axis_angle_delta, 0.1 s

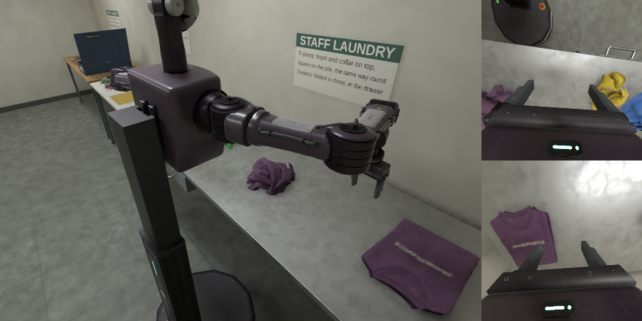R 467 -446 1094, 9 -2 -100, 11 99 -1, 77. L 286 385 1011, 0 0 -100, 0 100 0, 110. Base. Camera -318 -756 1693, 52 66 -54, 77 -64 -4

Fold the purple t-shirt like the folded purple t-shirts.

right position: -0.5 4.8 -1.1; rotation: 0.44 0.48 0.76 1.1
left position: 0.0 0.0 0.0; rotation: -0.28 -0.96 0.04 0.1
